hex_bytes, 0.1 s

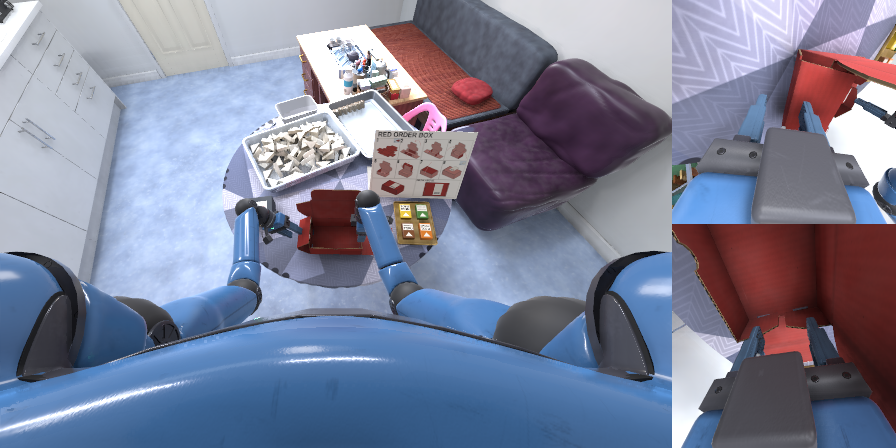R 102 819 402, 1 100 1, 4 -1 100, 62. L -171 832 405, 60 80 -1, 80 -60 -1, 48. Base. Head 0 62. Camera 897, 0 88 47, 100 0 0

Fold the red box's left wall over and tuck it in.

80080080080080080056480289E8468188018017CE800800800800800
